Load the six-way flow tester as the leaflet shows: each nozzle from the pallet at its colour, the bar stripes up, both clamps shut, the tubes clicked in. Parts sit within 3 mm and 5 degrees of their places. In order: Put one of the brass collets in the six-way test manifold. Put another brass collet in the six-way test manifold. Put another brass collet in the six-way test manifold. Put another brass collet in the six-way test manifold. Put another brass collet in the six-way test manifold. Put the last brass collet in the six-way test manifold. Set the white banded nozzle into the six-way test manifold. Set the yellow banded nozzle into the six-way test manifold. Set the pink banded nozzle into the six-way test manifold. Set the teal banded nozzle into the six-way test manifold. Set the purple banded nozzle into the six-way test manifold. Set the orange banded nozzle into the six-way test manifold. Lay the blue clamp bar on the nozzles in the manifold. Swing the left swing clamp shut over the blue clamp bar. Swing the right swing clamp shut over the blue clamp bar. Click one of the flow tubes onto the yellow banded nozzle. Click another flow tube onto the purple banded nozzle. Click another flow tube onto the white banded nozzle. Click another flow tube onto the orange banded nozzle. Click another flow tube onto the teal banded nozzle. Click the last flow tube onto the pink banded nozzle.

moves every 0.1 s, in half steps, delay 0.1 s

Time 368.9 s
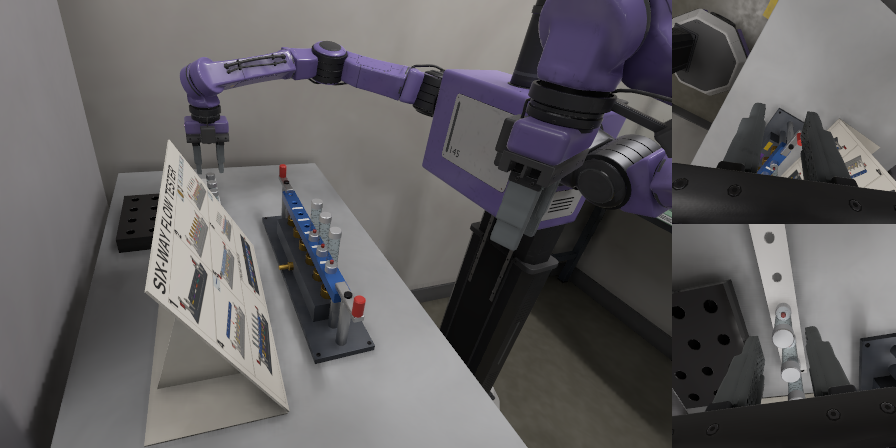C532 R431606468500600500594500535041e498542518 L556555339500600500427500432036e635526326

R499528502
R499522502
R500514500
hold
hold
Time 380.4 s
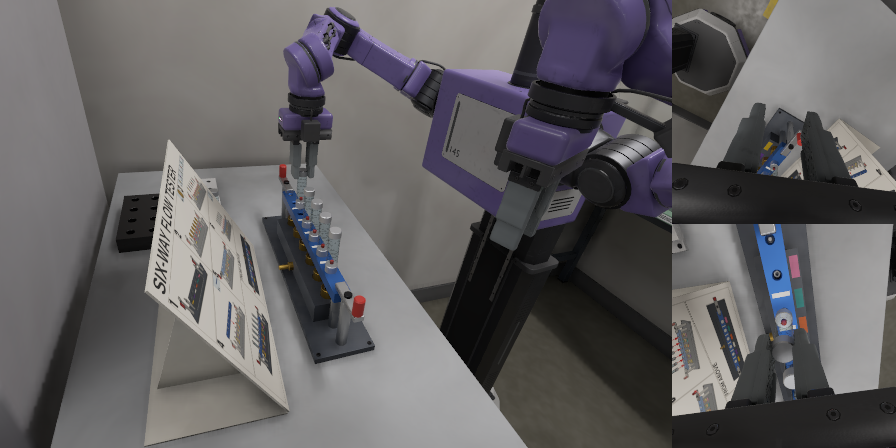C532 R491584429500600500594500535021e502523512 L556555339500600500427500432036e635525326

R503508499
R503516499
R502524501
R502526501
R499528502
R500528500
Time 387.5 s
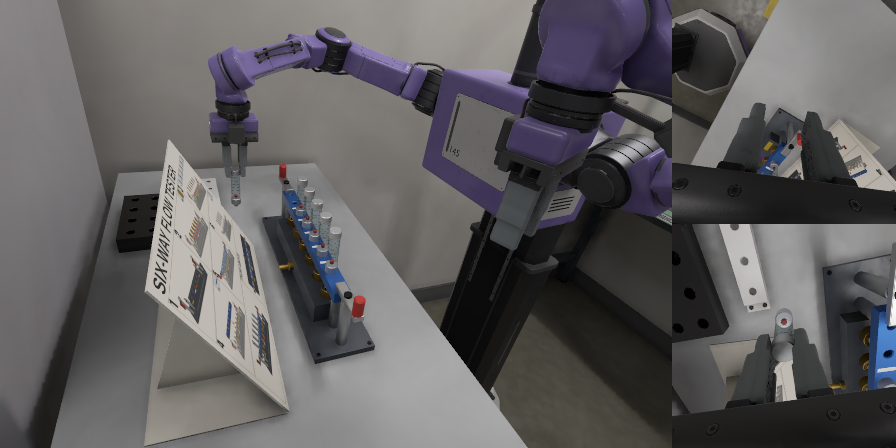C532 R457592444499600500594501535021e500532517 L556554339500600500427501432036e635525326

R634438482e521458534
R634446482
R631456483
R607480486
R579502490
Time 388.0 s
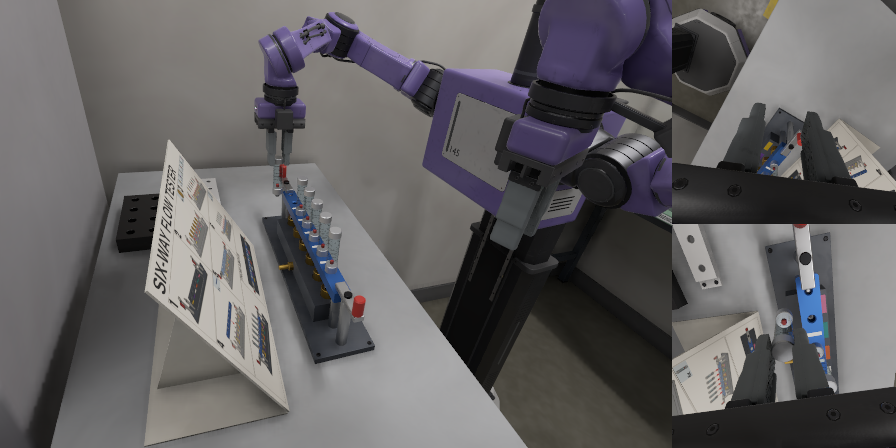C532 R479583441499600500594501535021e503526521 L556554339500600500427500432036e635525326

R545512494
hold
hold
hold
hold
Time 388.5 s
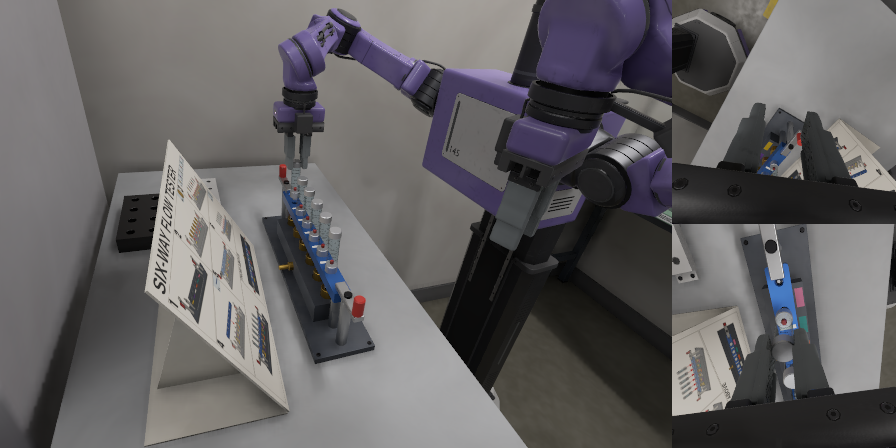C532 R487584440500600500594500535021e504524522 L556555339500600500427500432036e635525326

R502506501
R501514503
R501522503
R499526502
R500528500
R500528500e495518502
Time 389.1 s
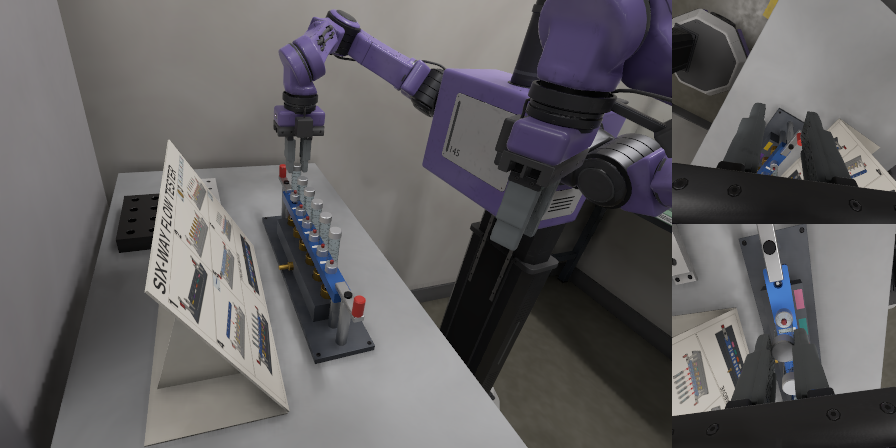C532 R487587440500600500594500535021e503525522 L556555339500600500427500432036e635525326

R500520500
R500516500
R500508500
R500496500499500497500
R500494500
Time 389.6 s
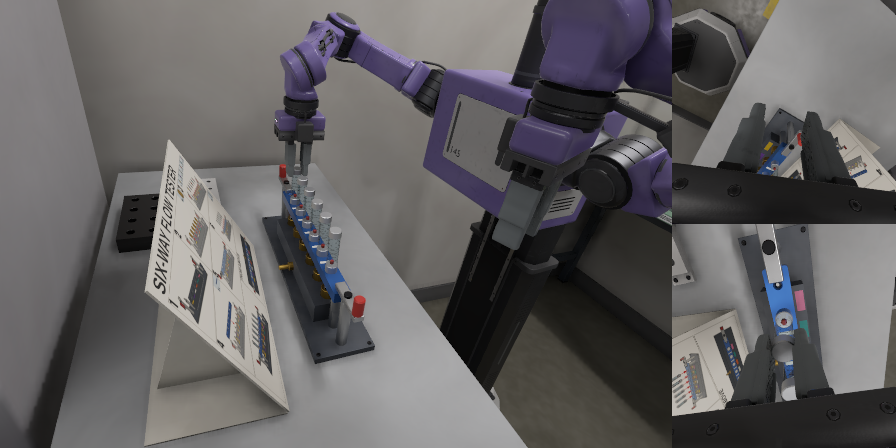C532 R487588440499600500594501535021e503526522 L556554339500600500427500432036e635526326

hold
hold
hold
R502498501500500500500
hold
R502500501
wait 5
R502498501500500500514
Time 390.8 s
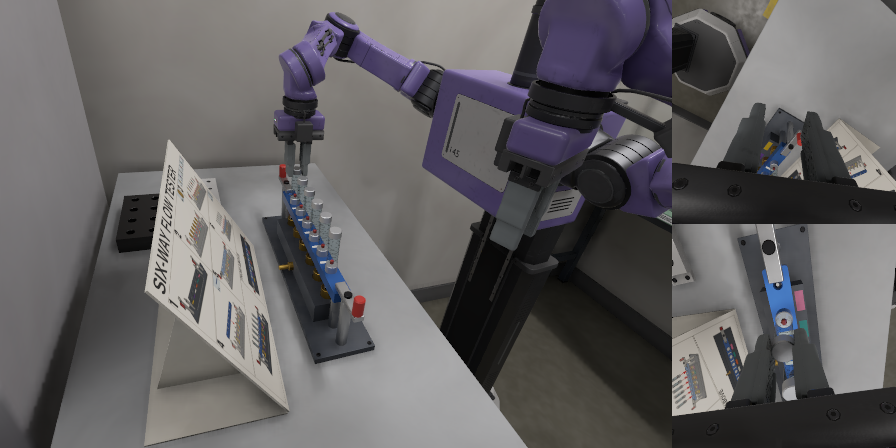C532 R487588440499600500594501535021e503526523 L556555339500600500427500432036e635526326

hold
R500500500
R500486500
R498464499
R498438516
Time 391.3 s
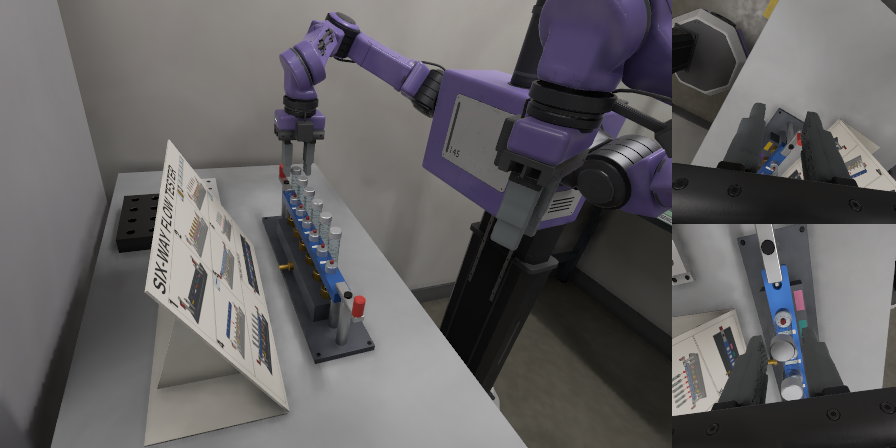C532 R487588440499600500594500535035e504525523 L556555339500600500427500432036e635526326

R498422544
R498420581e532488573
R497426611
R496434630
R493442637
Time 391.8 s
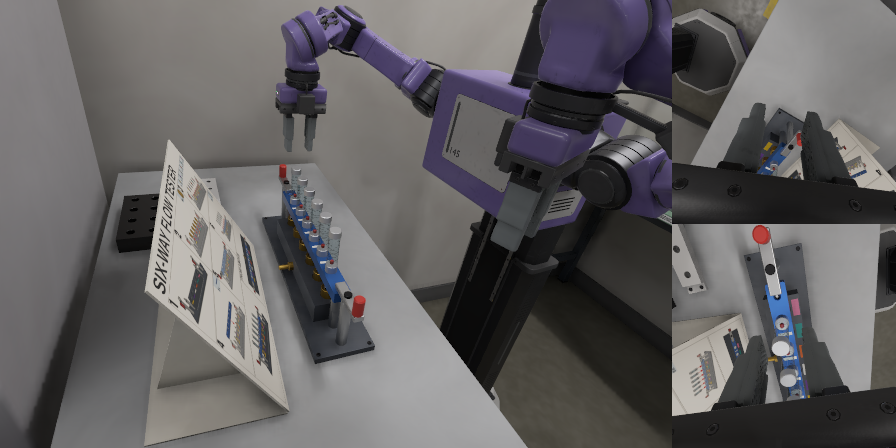C532 R486574452499600500594501535035e510523535 L556555339500600500427500432036e635526326

R496450625
R496460602
R498472570
R499484540
hold
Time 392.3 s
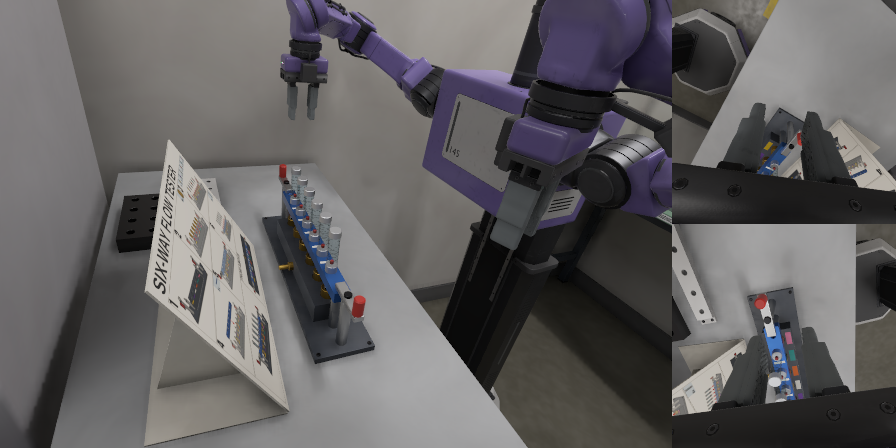C532 R486565472499600499594501535035e517526549 L556554339500600500427500432036e635526326

hold
hold
hold
hold
hold
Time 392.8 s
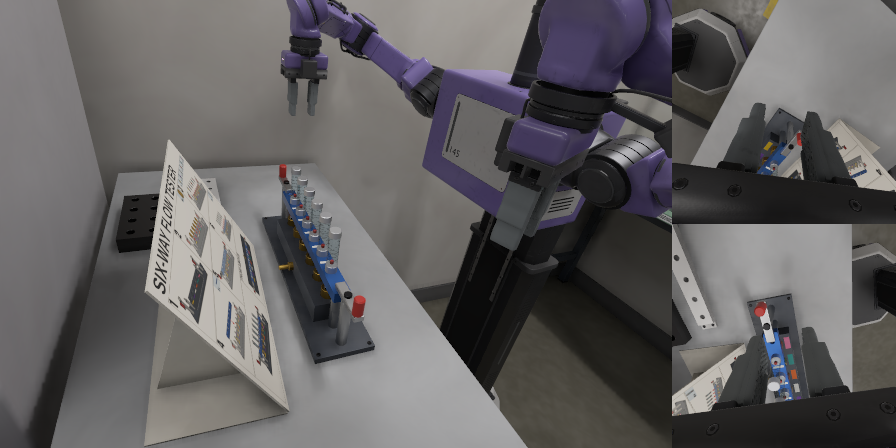C532 R486565473499600500594501535035e518526549 L556555339500600500427500432036e635526326

hold
hold
hold
hold
